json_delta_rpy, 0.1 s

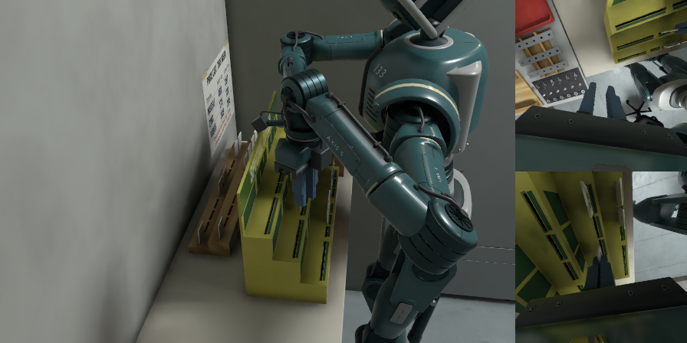R 280 140 186, -2 11 -99, -100 -9 1, 2. L 221 383 350, 0 0 -100, -43 -90 0, 20. Base. Camera 68 1135 922, 25 -79 -56, -96 -27 -6

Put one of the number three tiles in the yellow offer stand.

{"right": {"position": {"x": -0.5, "y": 0.0, "z": -2.8}, "rotation": {"roll": 0.0, "pitch": -0.3, "yaw": 0.0}, "grip": 0.00}}
